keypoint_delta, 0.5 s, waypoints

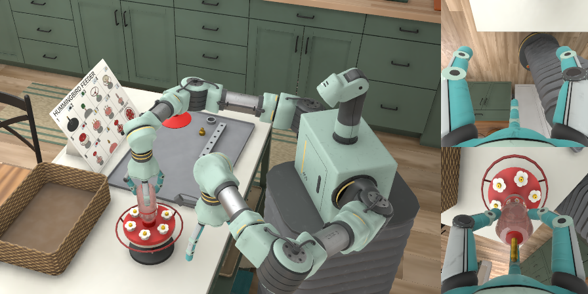R -214 1116 1156, 0 100 0, 94 0 -34, 51, tips 0 -34 146, 29 17 146, -29 17 146. L -7 1038 910, 0 100 0, -23 0 97, 142, tips 0 82 147, 71 -41 147, -71 -41 147. Base. Camera 1362, 1 63 78, 100 -1 0

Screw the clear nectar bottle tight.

R499502500568500532435499467t500515495i483488493m517488493 L500500500500500500500500500 B500500500
